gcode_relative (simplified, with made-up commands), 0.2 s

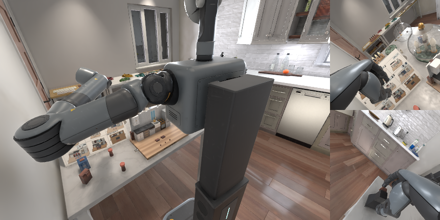R 426 -377 923, 1 0 -100, -97 -25 0, 30, tips 16 15 124, 26 78 125, 6 44 75, -13 41 67. L 458 379 1204, 1 1 -100, -100 0 -1, 18, tips 17 -30 123, 25 -64 125, 6 -64 124, -13 -40 67. Base. Camera -347 388 1524, 79 -42 -45, -49 -87 -5

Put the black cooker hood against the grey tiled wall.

T1 G91 G1 X-0.1 Y0.1 Z-3.8 A0.0 B0.0 C0.0 S30.0
T2 G91 G1 X0.0 Y0.0 Z0.0 A0.0 B0.0 C0.0 S18.4
